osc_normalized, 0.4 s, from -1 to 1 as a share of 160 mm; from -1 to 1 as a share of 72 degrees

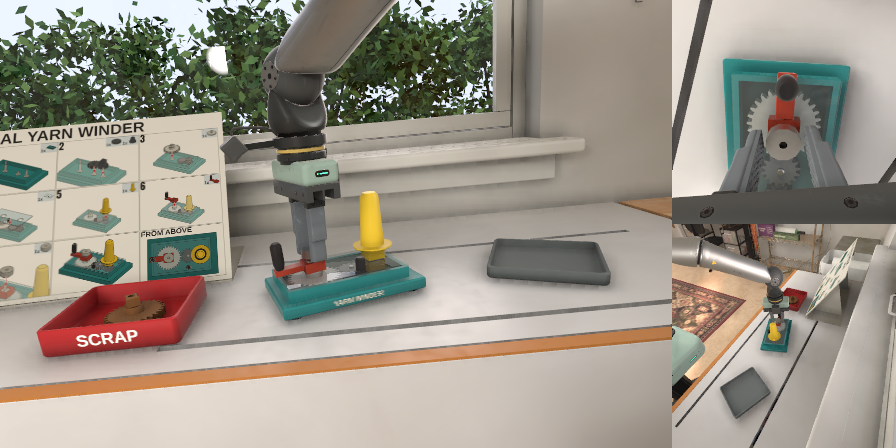R 453 430 70, 0 0 -100, 89 46 0, 35. Camera -106 393 242, 97 0 -24, -2 -100 -9

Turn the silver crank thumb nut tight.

[-0.004, 0.001, 0.005, -0.004, -0.004, -0.006, 0.26]
